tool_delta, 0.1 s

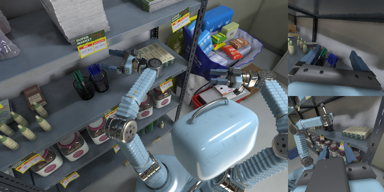R 318 608 601, -98 8 20, 20 -3 98, 50. L -185 528 648, -97 -10 20, 21 -4 98, 94. Camera 1620, -2 78 62, 100 3 0

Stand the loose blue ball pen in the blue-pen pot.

R500500500 L501497497498500500500
